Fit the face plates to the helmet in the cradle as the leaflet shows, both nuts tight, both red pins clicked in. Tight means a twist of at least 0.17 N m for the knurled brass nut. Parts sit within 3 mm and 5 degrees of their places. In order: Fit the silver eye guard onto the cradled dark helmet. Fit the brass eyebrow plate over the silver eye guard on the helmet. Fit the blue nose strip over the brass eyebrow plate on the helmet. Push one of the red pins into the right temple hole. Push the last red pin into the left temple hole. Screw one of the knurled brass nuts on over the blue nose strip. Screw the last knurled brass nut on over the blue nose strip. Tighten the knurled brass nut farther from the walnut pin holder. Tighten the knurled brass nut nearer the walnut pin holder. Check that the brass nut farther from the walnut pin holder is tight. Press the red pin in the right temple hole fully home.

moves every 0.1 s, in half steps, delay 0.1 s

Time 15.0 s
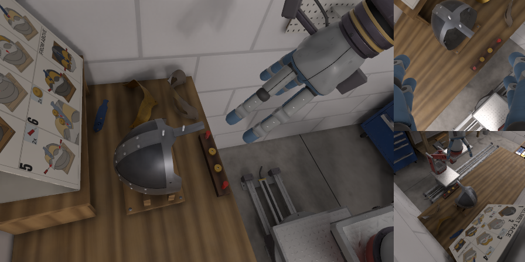C556 R537569315461592507553516583126t518426647i518574647m482574647r482426647e639485262

hold
B500495500
B500482500
B500465500
B500453500
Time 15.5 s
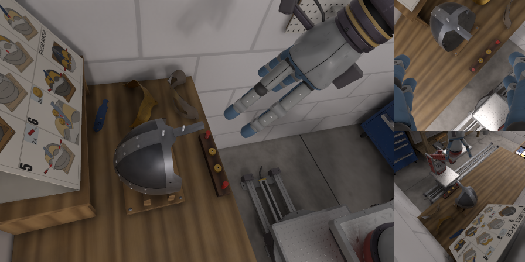C556 R535569321461592507553516583126t518426647i518574647m482574647r482426647e637485268

B500452500
B500461500
B500478500
hold
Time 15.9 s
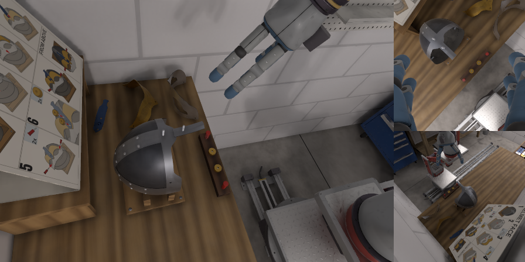C556 R531570337461592507553517583126t518426647i518574647m482574647r482426647e632485284

hold
hold
hold
hold
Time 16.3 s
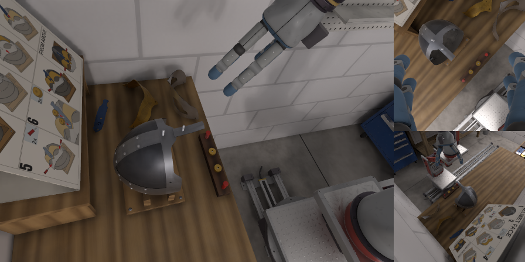C556 R531569336461592507553516583126t518426647i518574647m482574647r482426647e633485283

R498502504
R482510516500508498500t500504500i500496500m500496500r500504500
R462520532500516496500t500507500i500493500m500493500r500507500
R440530547501524492500t500510500i500491500m500491500r500509500
R428534560499528492500t500510500i500490500m500490500r500510500
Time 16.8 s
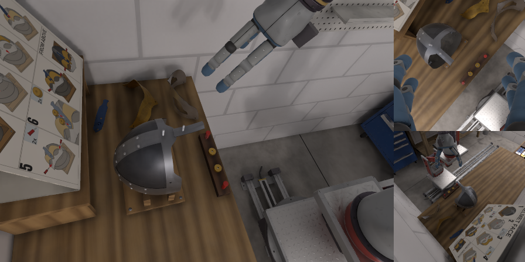C556 R526572341463593510560515579120t518432647i518568647m482568647r482432647e624486289

R419540567499530492500t500508500i500490500m500490500r500510500
R421540569501532492500t500506500i500490500m500490500r500510500
R419540567501532490500t500505500i500496500m500496500r500504500
R419540567501532490500t500505500i500496500m500496500r500504500
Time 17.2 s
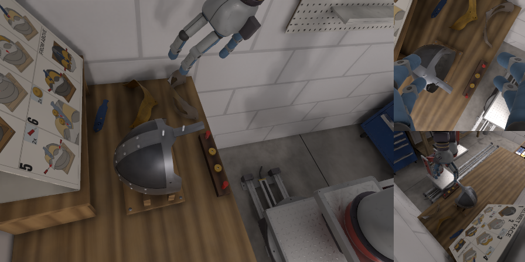C556 R510580355473595517576511564097t518443647i518556647m482556647r482444647e603493300

R419540567501532492500t500505501i500486500m500486500r500514500
R419540567501532492500t500496500i500500499m500500499r500500499
R421540567501532492500t500498499i500502499m500502499r500498499
R424540563501530492500t500503499i500498500m500498500r500502500
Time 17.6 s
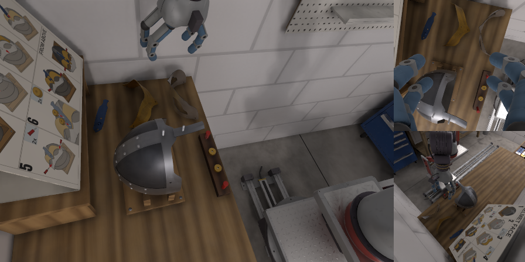C556 R494589369484596522589505544089t518444647i518550647m482550647r482450647e581507312

R435532555503526494500t500503499i500502500m500502500r500498500
R449526542503520494500
R471514525
R489506509500504500500
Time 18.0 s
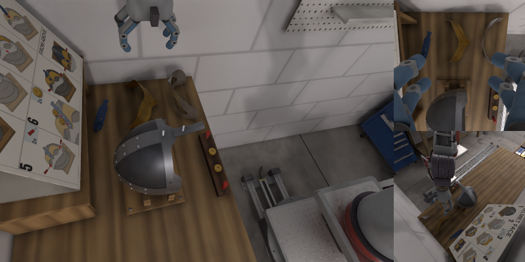C556 R481595379493597525596500528089t518447646i518552647m482552647r482448647e568521319

hold
hold
R509518509498500496500t500503500i500498500m500498500r500502500
R518542520495500491500t500506500i500495500m500495500r500505500
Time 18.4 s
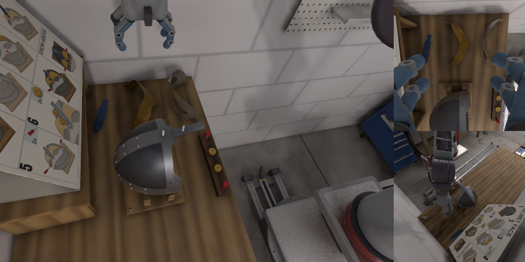C556 R481596380493597525596500528090t518447646i518553647m482553647r482447647e568521319

R525566529490502487500t500509500i500491500m500491500r500509500
R530578534488502484500t500510500i500489500m500489500r500511500
R532588538488502482500i500489500m500489500r500511500
R536588539488502482500t500505500i500489500m500489500r500511500
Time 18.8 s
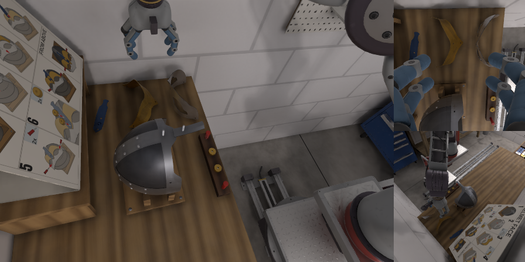C556 R487610386503598518596492527069t518458646i518543647m482543647r482457647e564530327

R534588536486502482500t500504500i500489500m500489500r500511500
R534584536488502484500t500507500i500488500m500488500r500512500
R528572532490502487500t500509500i500488500m500488500r500512500
R523554525491502489500t500511500i500495500m500495500r500505500
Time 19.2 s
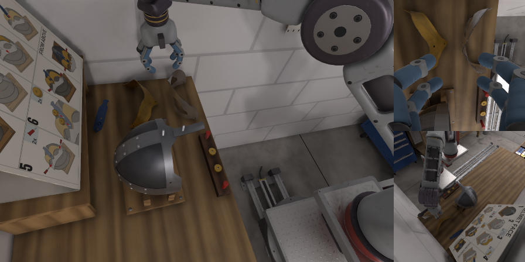C556 R494627393515598509595483527049t518465646i518529647m482529647r482471647e560543335

R510532513t500511500i500495500m500495500r500505500
Rt500508498i500486496m500486496r500514496
Rt500499500i500499500m500499500r500501500
R500500500t500500501i500502501m500502501r500498501
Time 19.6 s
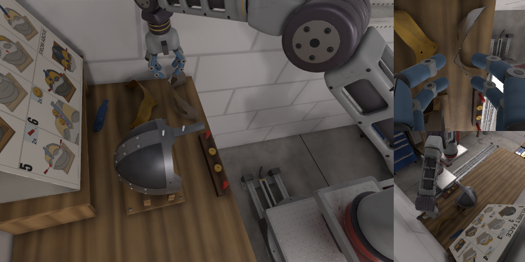C556 R497633395519598506594481527025t518477645i518518645m482518645r482482645e559547338

Rt500509498i500490497m500490497r500510497
Rt500499501i500502501m500502501r500498501
Rt500499501
hold
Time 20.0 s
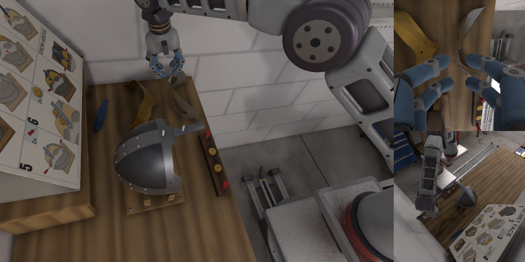C556 R497633395519598506594481527024t518478646i518518646m482518646r482482646e559547338

hold
R504522500500500498500i500501500m500501500r500499500
R510544499
R512554499
